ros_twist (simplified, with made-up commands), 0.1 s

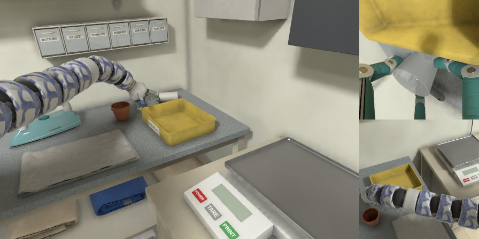R 1075 -440 879, 51 -47 -72, 33 88 -34, 59, tips 0 -39 146, 30 18 145, -33 21 146. Camera -9 -560 1321, 89 -1 -45, -4 -100 -4

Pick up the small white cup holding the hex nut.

twist: {linear: {x: -0.021, y: -0.023, z: 0.131}, angular: {x: -0.08, y: 0.00, z: 0.00}}
gripper: {position: 0.044}
thumb: {thumb_x: 0.000, thumb_y: 0.000, thumb_z: 0.000}
index: {index_x: 0.021, index_y: 0.014, index_z: 0.006}
middle: {middle_x: 0.000, middle_y: -0.012, middle_z: -0.001}
